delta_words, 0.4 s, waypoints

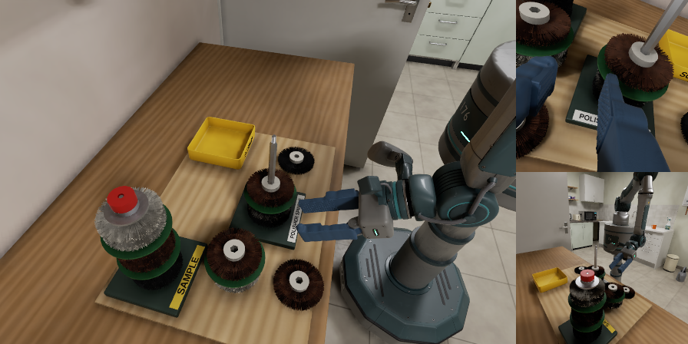R 99 465 332, -85 47 22, 24 -2 97, 43. Camera 1443, 1 74 67, 100 -1 0

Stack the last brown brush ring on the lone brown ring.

R left 32 up 29 away 73 tipaway 0
